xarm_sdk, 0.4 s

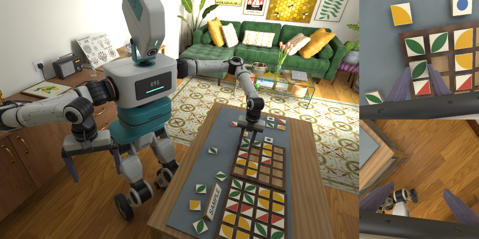R 350 -390 241, 0 0 -100, -42 -91 0, 128. L 481 350 50, 0 0 -100, 89 46 0, 44. Base. Camera 905 -510 818, -62 55 -57, 65 76 2
right.set_servo_cartesian([350.2, -390.1, 240.6, -179.8, 0.0, -25.0])
right.set_gripper_position(850)
left.set_servo_cartesian([481.5, 350.5, 50.2, -179.8, 0.2, 117.1])
left.set_gripper_position(294)
base.move(0.0, 0.0, 0.0)

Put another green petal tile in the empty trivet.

right.set_servo_cartesian([350.1, -390.2, 240.5, -179.8, 0.0, -25.0])
left.set_servo_cartesian([481.2, 350.4, 40.1, -179.8, 0.1, 117.0])
left.set_gripper_position(268)
base.move(-0.2, -0.1, 0.0)
